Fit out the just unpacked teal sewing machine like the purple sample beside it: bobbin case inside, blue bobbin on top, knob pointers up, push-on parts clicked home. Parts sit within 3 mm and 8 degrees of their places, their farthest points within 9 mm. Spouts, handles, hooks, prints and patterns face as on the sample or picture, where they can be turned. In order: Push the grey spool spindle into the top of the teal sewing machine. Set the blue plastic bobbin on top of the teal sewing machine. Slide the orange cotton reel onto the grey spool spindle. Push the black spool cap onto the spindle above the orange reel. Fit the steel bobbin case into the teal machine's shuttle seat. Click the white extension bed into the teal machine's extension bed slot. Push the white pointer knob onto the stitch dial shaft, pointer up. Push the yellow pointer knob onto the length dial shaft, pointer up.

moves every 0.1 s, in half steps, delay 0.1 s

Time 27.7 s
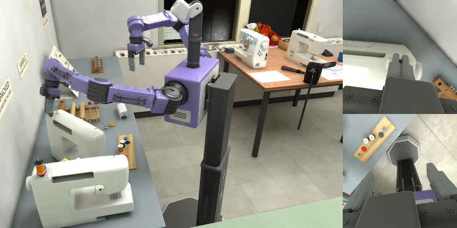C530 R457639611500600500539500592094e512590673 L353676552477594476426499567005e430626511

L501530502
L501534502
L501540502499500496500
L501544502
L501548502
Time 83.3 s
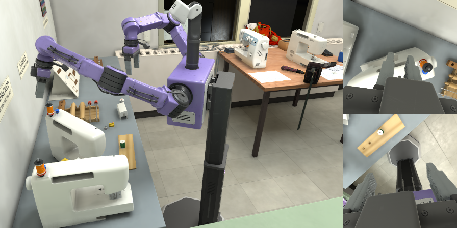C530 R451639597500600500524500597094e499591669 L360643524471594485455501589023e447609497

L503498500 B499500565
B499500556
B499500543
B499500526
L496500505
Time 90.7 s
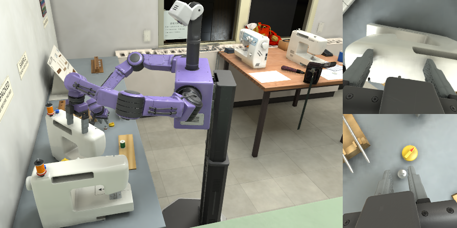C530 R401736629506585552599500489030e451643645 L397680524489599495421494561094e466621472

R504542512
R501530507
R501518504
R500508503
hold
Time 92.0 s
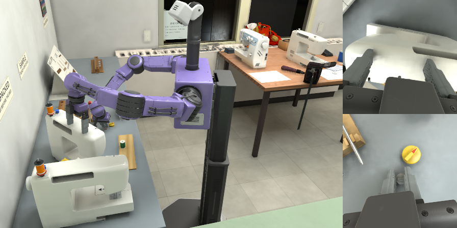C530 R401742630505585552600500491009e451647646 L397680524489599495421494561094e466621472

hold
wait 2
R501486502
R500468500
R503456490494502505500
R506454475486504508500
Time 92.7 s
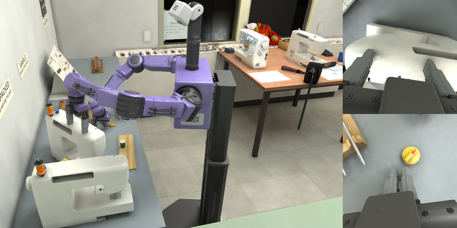C530 R401740630504585552600500492011e451646646 L396680524489599495421494561094e466621472

R516460449477508513500
R522468424468510517500
R528476405462512519500
R530484395458514520500
R531490393455514520500
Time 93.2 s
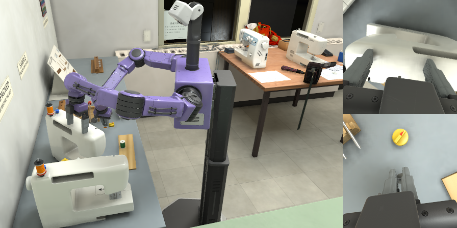C530 R405733618498593535599508485011e453639653 L397680524489599495421494561094e466621472

R531496393455512520500
R529498397455512520500
R528502400455512520500e509534534
R527502401453512521500
R525504402452512520500
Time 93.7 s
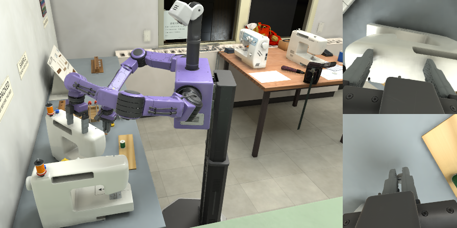C530 R410732597486599507595515473011e454642660 L397680524489599495421494561094e466621472

R525504402452512520500
R525504405453510518500
R525506405453510518500
R523506406453510518500
R522506404452510517500
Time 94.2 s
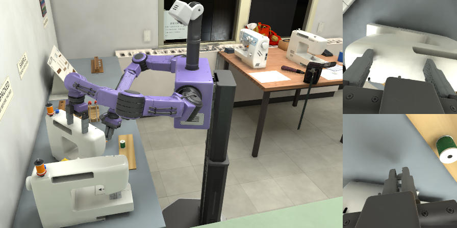C530 R415733578472593477590517461011e456650664 L397680524489599495421494561094e466621472

R522506404452510517500
R522506404452510517500
R521508403452512517500
R520506401452512517500e525600483
R517508401452512517500
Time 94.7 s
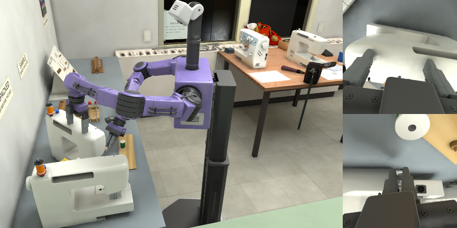C530 R419734559460578452585513449011e458663664 L397680524489599495421494561094e466621472

R511508403454510516500
R506506407457510516500
R497506418464508513500
R490504432472506509500
R484502449482504506500
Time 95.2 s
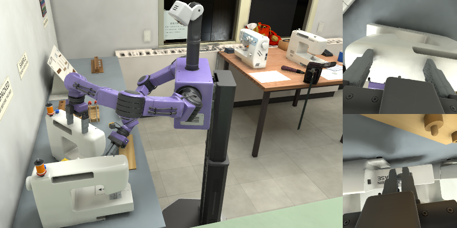C530 R420735541450557435581504441011e464683657 L397680524489599495421494561094e466621472

R482502463
hold
hold
hold
hold
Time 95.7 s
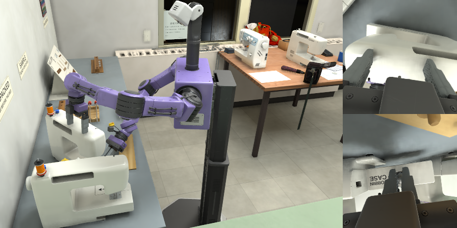C530 R418735535448552433580502440011e466688651 L397680524489599495421494561094e466621472

L500502500
L500510500
L500522500
L500528500
L500532500
L500540500
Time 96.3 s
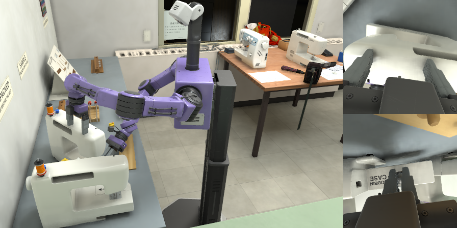C530 R418735535447552433580503440011e466688651 L397681524489599495421495561094e466622472

L500544500
L500546500
hold
hold
R493502498
hold
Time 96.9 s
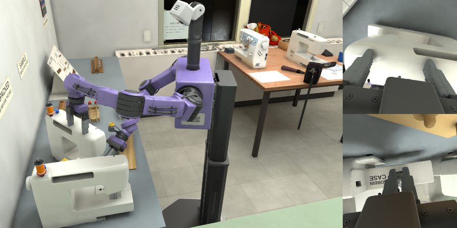C530 R419735535447552433580503440011e466688651 L397682524491599494421497561094e465622473

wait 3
L498546501
R494502495
R491502492
R489502489 L498544501
R487502487
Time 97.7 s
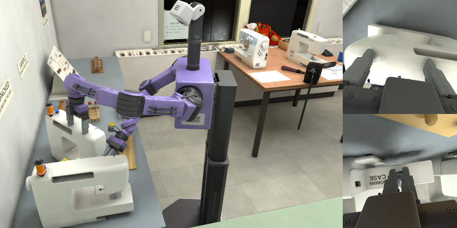C530 R418735534447552433580503440011e466688650 L397682524491599493421497561094e465622473

R486504485
R485504487
R486502488
R487502487
R486502488
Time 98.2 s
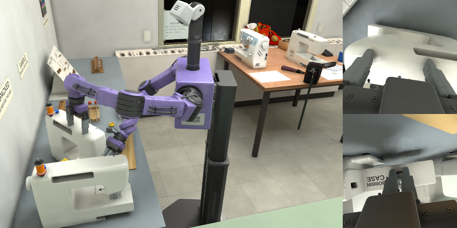C530 R416735532447552433580503440011e465687648 L397682524491599493421497561094e465622473

R485502487
R482502483
R478502479
R476502476
R493504498
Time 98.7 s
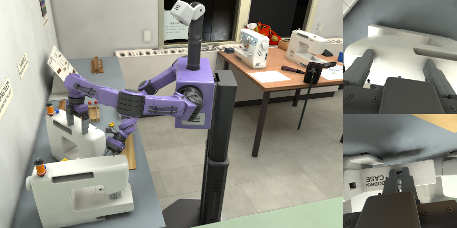C530 R416735531448552433580503440011e465687646 L397682524490599493421497562094e465622473

hold
hold
R495504496
hold
hold
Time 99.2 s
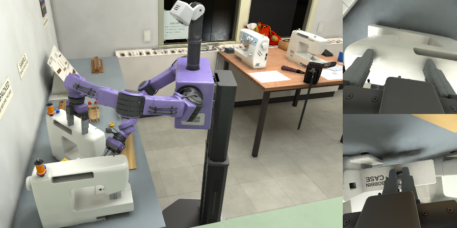C530 R416735531447552433580503440011e465687647 L397682524491599493422497562094e465622473

R493502498 L498544501
hold
R494502499
R494502499499502498500
R493504501
R492504499
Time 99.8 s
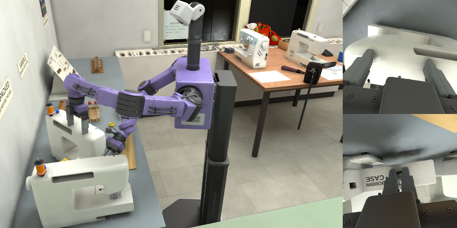C530 R416735531447552433580503440011e465687647 L397682524491599493421497561094e465622473

R491504495
R490504490
R489504489
R486502488
R486502485
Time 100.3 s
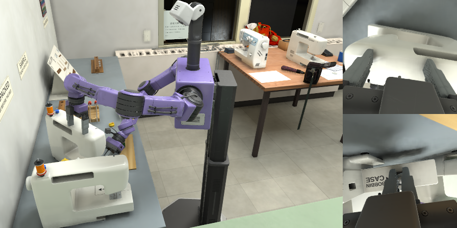C530 R415736530447552433579502439011e465687646 L397682524491599493421497561094e465622474

R485502484
R481502479
R479502476
R493504498500500500500
R493504498 L500544500
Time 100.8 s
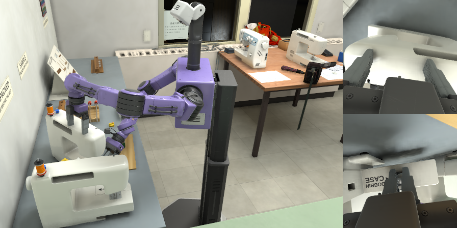C530 R415736530447553434579502439011e464687645 L397682524490599492421497562094e465622474

hold
L500544500
hold
hold
R493504498
hold
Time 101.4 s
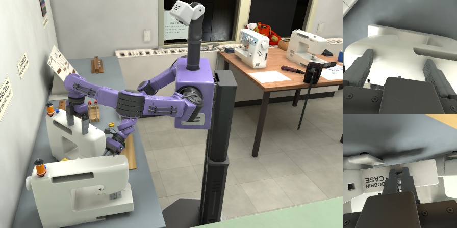C530 R415736530447552433579502439011e464687645 L397682524491599493421497561094e465622473

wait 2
R493504498500500500510 L498540501
R493504498500500500509 L498524501
R497504500 L498506501
R507502512 L498490501
R516500531499502498500 L497476502
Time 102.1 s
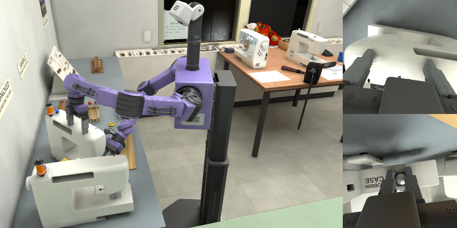C530 R414736530447552433579502439020e464687645 L397682524492599494421497561094e465622473

R526494556497508492500 L490464513502500506500
R531490582493518485500 L478458527498500507500
R528486608490526477500 L456466552492498506500
R521482625489534473540 L435478573488498507500
R513480634488536469540 L425494583485498507500
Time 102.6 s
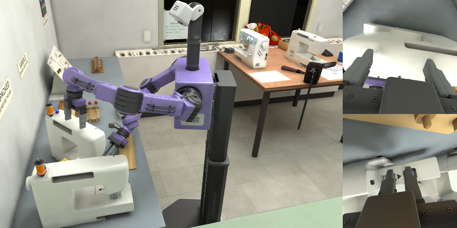C530 R419734544445555436573494432020e467688657 L393675529488599493421495561094e464619477

R509478635488538469540 L427506582483498508500
R506478632488538469519e549478599 L440516567485498507500
R508478628488538469500 L457522549
R506478625490538467500 L474528528
R503478622490538467500 L485528514497500502500
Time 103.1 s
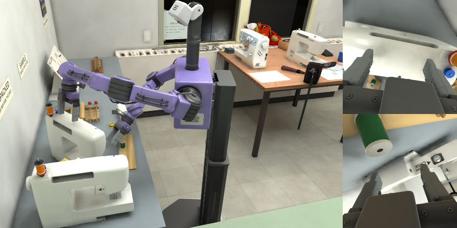C530 R421730570443562446550474417072e476684677 L380677542485597483420498560094e454619498

R504480619490540467500 L494522505
R502480617490540467500
R501480616490540467500
R501480616490540467500
R501482613490538467500e554456554
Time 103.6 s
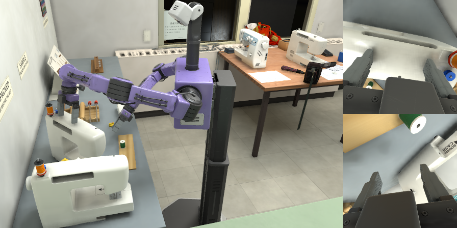C530 R422725593444571456519460410072e485675692 L379680544484597482420498560094e453621501

R502482610488538469500
R502484610490538467500
R502484610490540467500
R502484610490540467500
R502484610490540467500
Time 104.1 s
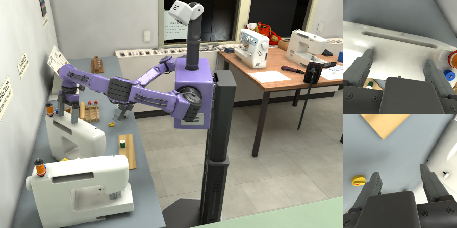C530 R422722616450579465486453413072e496666702 L379680544484597482420498560094e453621501

R501484608491538469500
R501484608491538469500
R501486608491538469500
R502488610491540469500
R500488611491540469500
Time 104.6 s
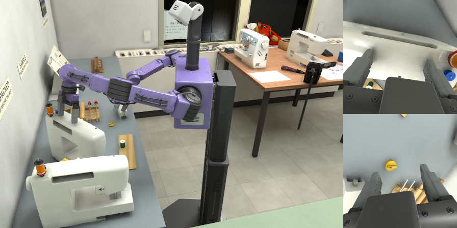C530 R422719637460587471453454425072e505656707 L379680544484597482420498560094e453621501

R502490610491540469500
R500492611491538469500
R500496611491538469500
R500502611490540470500
R499510610490540470500
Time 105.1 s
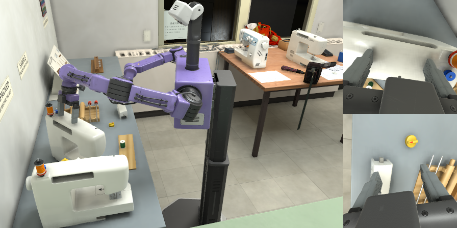C530 R422717659472593475426462444072e512651709 L379680544484597482420498560094e453621501

R498524598491538472500
R496534579492534473500
R495546552496528478500e479526493
R494552525497522482500e477530493
R495548506499516488500e479528493
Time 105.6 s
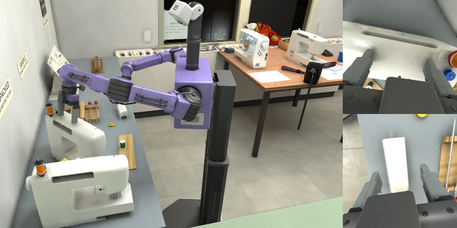C530 R422723676483595474409475466072e511651709 L379680544484597482420498560094e453621501

R496538498e484516495
R499524496
R499512498500500500500
hold
hold
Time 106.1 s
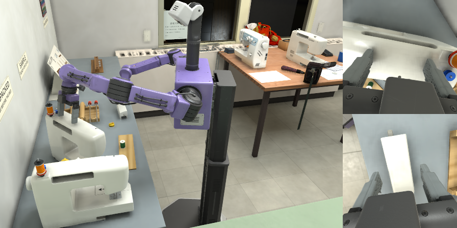C530 R421729676486596474407478471072e508655708 L379680544484597482420498560094e453621501

hold
R501514494
R501530492
R499546486
R496552485500502500500
R495548486
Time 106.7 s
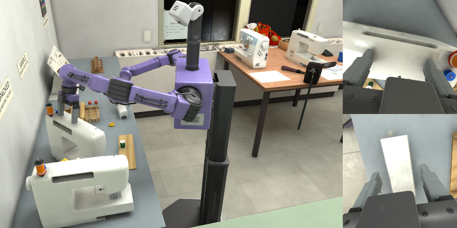C530 R421733675485596474407478471072e507656708 L379680544484597482420498560094e453621501

R495536491
R496522495
R499512498
hold
hold
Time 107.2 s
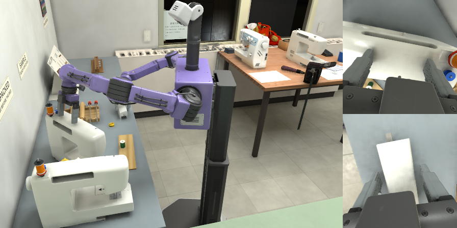C530 R420740673485596474407478471072e505659707 L379680544484597482420498560094e453621501

hold
R500500500500500500470
hold
hold
hold
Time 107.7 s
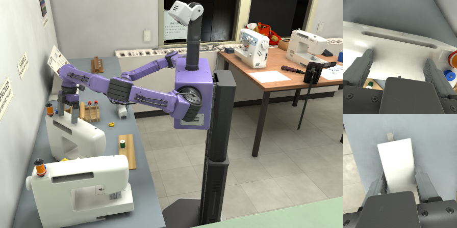C530 R420740673485596474407478471052e505659707 L379680544484597482420498560094e453621501

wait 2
R502482499
R502460499
R500428497496504498500
R502402493489508496500
R505384486479516493500
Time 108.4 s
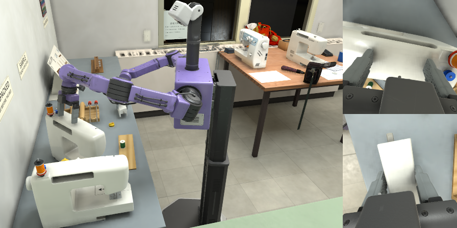C530 R420733673485595474406478473052e506657707 L379680544484597482420498560094e453621501

R507376477470522490500
R510378470463526485500
R512384460461528485500
R515392451459528483500
R519402442461528482500
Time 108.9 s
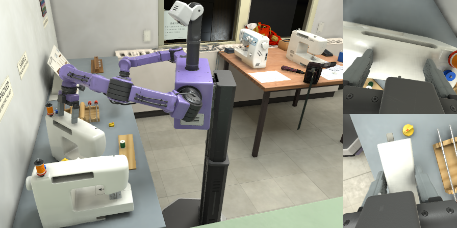C530 R422710668487589456402482492052e510651709 L379680544484597482420498560094e453621501

R521412433460528481500
R524426426460528481500
R526440419460528481500
R528452415461528479500
R529464410461526479500
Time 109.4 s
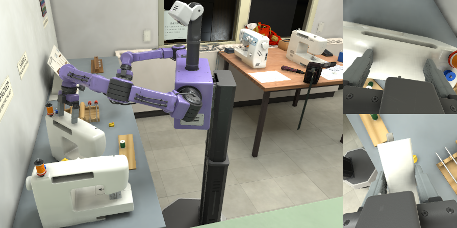C530 R426694654487576436401495515052e514648710 L379680544484597482420498560094e453621501

R527474408463526478500
R526484406463526478500
R525492405462528477500
R525500405463528475500
R525508405463528475500
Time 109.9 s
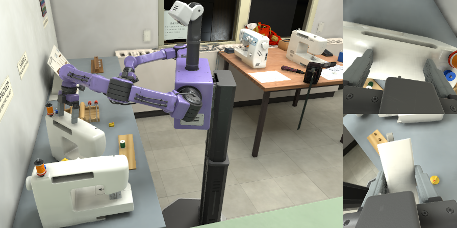C530 R431690636484560421407516532052e517647710 L379680544484597482420498560094e453621501

R523514406465526474500
R520518406465526474500
R519522407465526474500
R516526407466528473500
R516532407466528473500e474536492
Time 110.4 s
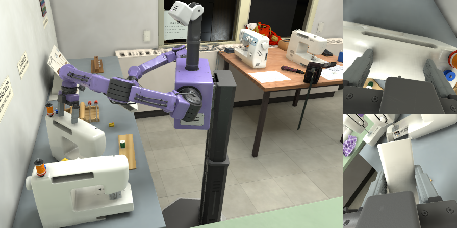C530 R435693617477543412418541541052e516649710 L379680544484597482420498560094e453621501

R516534407468528472500e470546490
R513538406468528472500e467558487
R512540407468528472500e465568481
R509542407470528470500e465582474
R508546405471530469500e466592466
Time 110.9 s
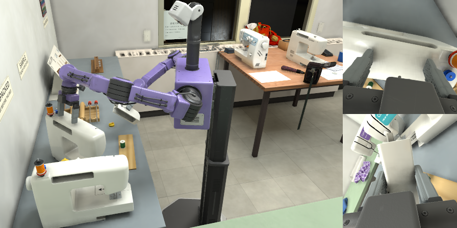C530 R438700598467528410437565543052e510658708 L379680544484597482420498560094e453621501

R505548405471530469500
R501550403472530471500
R498554403472532471500
R497556401474532470500
R491560401475532468500
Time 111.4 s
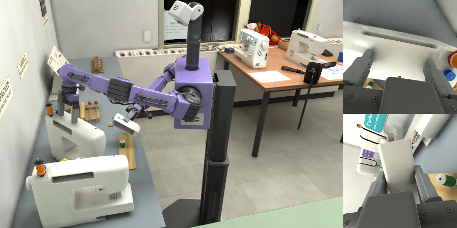C530 R438710579454518413461584538052e503678700 L379680544484597482420498560094e453621501

R487562399475532468500
R482564395478534469500
R475566393478534469500
R465566390480534468500e521604354
R455566390481534469500e525592344
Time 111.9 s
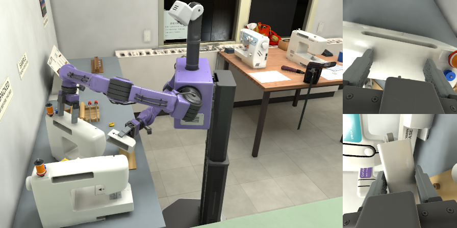C530 R434722559439516423488595529052e502701680 L379680544484597482420498560094e453621501

R446560395484534472500e520572343
R439552405486532475500e509550349
R440540420490524480500e496528374
R444530435495516486500
R456520453
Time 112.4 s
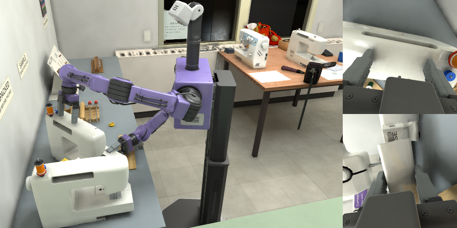C530 R423733540427520435510598519052e505714651 L379680543484597482420498560094e453621501

R467512467
R481506482
R490502490500500500500
R498500497
hold
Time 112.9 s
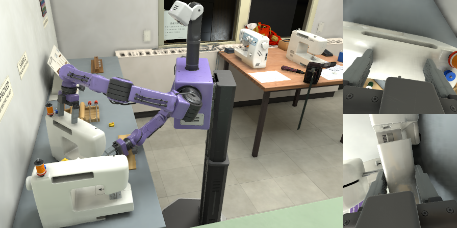C530 R417735535426522436513597518052e502715641 L379680544484597482420498560094e453621501

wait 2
L500502500
L500508500
L500518500
L500526500
L500534500
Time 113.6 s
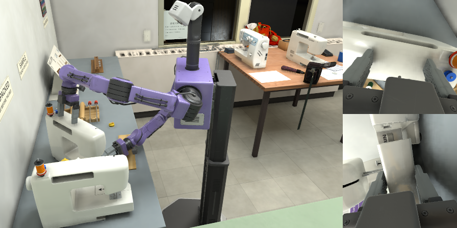C530 R418735535426522436513598518052e502715641 L379681544484597482420498560094e453621501

L499542498
L497546500
L497548500
hold
hold
